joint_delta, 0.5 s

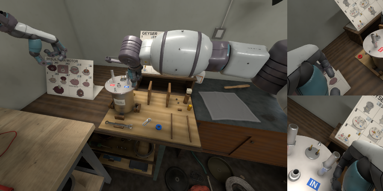R joints 124 15 -92 100 -123 85 -93, 736 160 226, 1 1 -100, 100 0 1, 1, tips 23 40 133, 28 66 134, 9 56 91. L joints 101 87 -49 109 89 -76 11, 633 514 370, 0 1 -100, -98 20 0, 16, tips 24 -33 133, 26 -83 135, 8 -55 93. Torso joints 416. Base. Head 11 40. Camera 227 15 578, 76 14 -64, 19 -98 0

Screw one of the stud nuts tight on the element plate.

R500499500500500500501506t498497499i503505500m500500500 L500500500501500500501499t500499499i500500500m500500500 B500500500
